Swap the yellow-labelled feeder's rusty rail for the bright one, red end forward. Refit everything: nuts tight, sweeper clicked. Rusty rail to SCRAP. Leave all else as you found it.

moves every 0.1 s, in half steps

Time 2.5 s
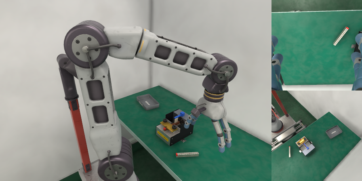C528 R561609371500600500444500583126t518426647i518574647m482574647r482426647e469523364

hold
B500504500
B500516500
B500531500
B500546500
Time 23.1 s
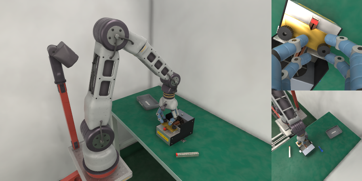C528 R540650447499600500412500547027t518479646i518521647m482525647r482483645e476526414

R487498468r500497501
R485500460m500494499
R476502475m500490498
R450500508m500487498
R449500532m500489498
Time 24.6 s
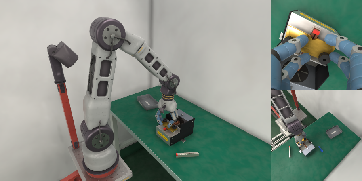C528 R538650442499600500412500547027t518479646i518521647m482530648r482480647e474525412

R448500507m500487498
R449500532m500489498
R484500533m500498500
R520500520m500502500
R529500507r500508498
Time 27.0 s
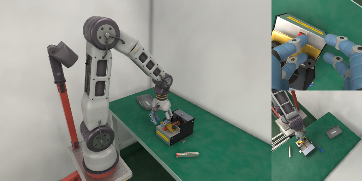C528 R531650446500600500412500547027t518479646i518521647m482519646r482472647e469524411

R518500535m500502500
R517500537r500509499
R537500509r500512498
R558500480r500513498
R537500464r500505499
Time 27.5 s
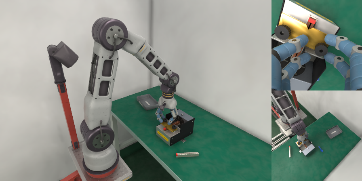C528 R540650448500600500412500547027t518479646i518521647m482523647r482481646e475526414

R499500468r500499500
R482500465
R483502463m500491499
R464500489m500487498
R442500520m500486498r500499500
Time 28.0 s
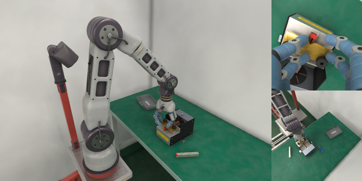C528 R534650443500600501412500547027t518479646i518521647m482522647r482479646e471525411

R464500534m500494499
R501500532m500501500
R518500535
R515500536r500508499
R537502509m500502500r500512498
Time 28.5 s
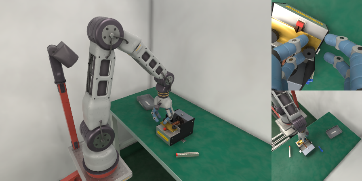C528 R534650451500600500412500547027t518479646i518521647m482521646r482473648e472525413

R558500480r500513498
R536500466r500505499
R499500468r500499500
R483500463m500495499
R484502462m500491499
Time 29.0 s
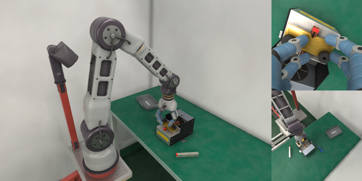C528 R538650443500600501412499547027t518479646i518521647m482531648r482479646e474525412

R463500491m500487498
R443500523m500486498
R464500534m500494499
R502500530m500501500
R517500537
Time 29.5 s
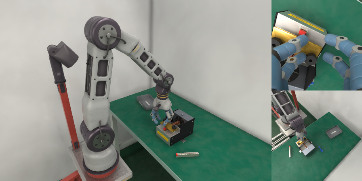C528 R533650447500600500412500547027t518479646i518521647m482519646r482471648e469525411

R514500537r500508499
R537502509r500511498
R557500477m500501500r500513498
R537500464r500505499
R498500470r500499500
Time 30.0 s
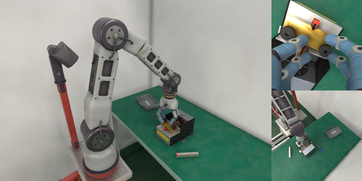C528 R540650447500600501412500547027t518479646i518521647m482528648r482481646e476526414

R482500465m500495499
R484502462m500491498
R464500489m500488498
R443500523m500486497
R463500536m500494499
